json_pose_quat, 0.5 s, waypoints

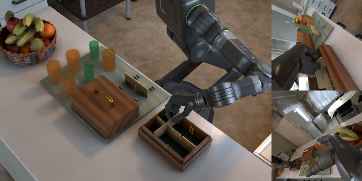R 455 -131 302, -14 97 -19, 99 14 -2, 96, tips 15 -12 123, 21 106 124, 4 106 125, -13 107 122, -28 104 102. L 391 539 63, 44 4 -90, -26 96 -9, 0, tips 14 -39 124, 23 -53 125, 5 -53 125, -10 -43 56, -22 -41 51. Base. Camera 868 1166 1039, -31 -60 -73, -90 44 2
{"right": {"position": [0.455, -0.131, 0.302], "rotation": [0.483, -0.512, -0.579, -0.412], "gripper": 0.096, "thumb": [0.015, -0.012, 0.123], "index": [0.021, 0.106, 0.124], "middle": [0.004, 0.106, 0.125], "ring": [-0.013, 0.107, 0.122], "little": [-0.028, 0.104, 0.102]}, "left": {"position": [0.391, 0.539, 0.063], "rotation": [0.225, -0.138, 0.965, -0.012], "gripper": 0.000, "thumb": [0.014, -0.039, 0.124], "index": [0.023, -0.053, 0.125], "middle": [0.005, -0.053, 0.125], "ring": [-0.010, -0.043, 0.056], "little": [-0.022, -0.041, 0.051]}, "base": [0.000, 0.000, 0.000]}

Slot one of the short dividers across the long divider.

{"right": {"position": [0.454, -0.131, 0.302], "rotation": [0.484, -0.511, -0.578, -0.412]}, "left": {"position": [0.392, 0.539, 0.052], "rotation": [0.225, -0.138, 0.964, -0.012], "thumb": [0.016, -0.057, 0.117], "index": [0.022, -0.043, 0.120], "middle": [0.005, -0.045, 0.121], "ring": [-0.011, -0.043, 0.056]}}
